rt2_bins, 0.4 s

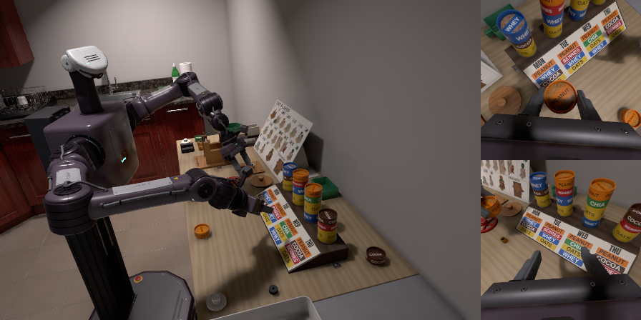R 621 -203 154, 48 60 -64, 78 -62 0, 71. L 573 29 163, 43 -25 -87, -50 -87 0, 55. Base. Camera 627 -1014 735, -6 89 -45, 100 3 -7

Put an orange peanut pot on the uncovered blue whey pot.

0 57 143 105 128 127 184 91 192 138 158 128 128 128 139 128 128 128
